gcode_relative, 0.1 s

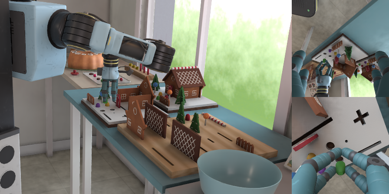R 404 -101 902, 0 -1 -100, -87 -50 1, 0, tips 19 -4 131, 19 9 131, -19 15 131, -19 -15 131. L 414 220 1056, 15 -51 -85, 97 25 2, 112, tips 19 66 131, 19 -66 131, -19 -66 131, -19 66 131. Base. Camera -769 -978 1352, 82 49 -29, 53 -85 6

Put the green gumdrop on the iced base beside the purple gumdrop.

T1 G91 G1 X-0.3 Y0.7 Z-5.1
